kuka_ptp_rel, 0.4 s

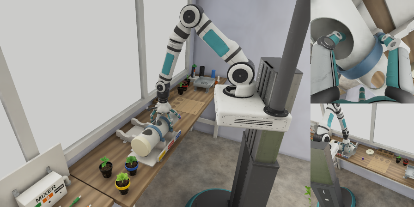R joints 13 39 123 4 17 91, 463 -86 112, 0 2 -100, -30 -95 -2, 158, tips 0 -73 147, 66 -18 148, 69 95 129, -70 94 130, -64 -18 148. Torso joints 874. Base. Camera 256 979 785, 21 -87 -44, -98 -22 -3

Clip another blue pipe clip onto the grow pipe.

PTP_REL {A1 0.03, A2 2.72, A3 -1.12, A4 0.41, A5 -1.55, A6 -0.46}
